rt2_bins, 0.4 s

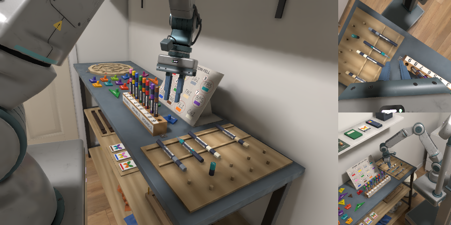R 429 286 151, -15 -17 -97, -74 67 0, 24. Base. Camera 202 -280 391, 33 84 -43, 94 -33 7

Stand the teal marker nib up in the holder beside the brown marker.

0 134 106 108 114 140 184 200 128 128 128
